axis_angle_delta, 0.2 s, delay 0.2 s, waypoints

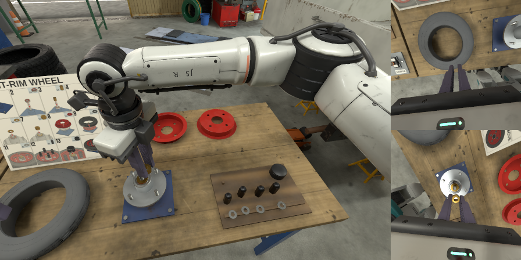R 400 71 981, -1 -1 -100, 87 -50 0, 21. L 331 359 998, 0 0 -100, 0 -100 0, 12. Base. Camera 149 -13 1362, 68 -11 -72, -16 -99 0

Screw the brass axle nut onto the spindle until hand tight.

right position: 0.6 2.3 0.0; rotation: 0.06 -0.04 1.00 6.8; gripper: 1.0
left position: -0.1 0.0 0.1; rotation: 0.15 -0.96 0.23 0.3
base: 0.0 0.0 0.0
